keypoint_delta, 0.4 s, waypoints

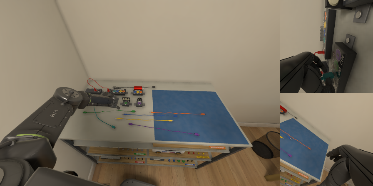R 472 313 112, 0 100 0, 21 0 98, 81, tips 13 -10 103, 18 89 104, 3 90 105, -11 90 102, -24 88 86. L -284 649 551, -70 70 13, -8 10 -99, 7, tips 15 -25 91, 15 -54 92, 6 -36 61, -9 -34 54, -18 -32 49. Base. Head 13 46. Camera 684, 0 72 70, 100 0 0

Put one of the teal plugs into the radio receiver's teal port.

R500500499500500501500500501t500500500i500500500r500500500 L496485501501501493502502502t500500500i500501500m500499501r500500501l500500500 B500500500
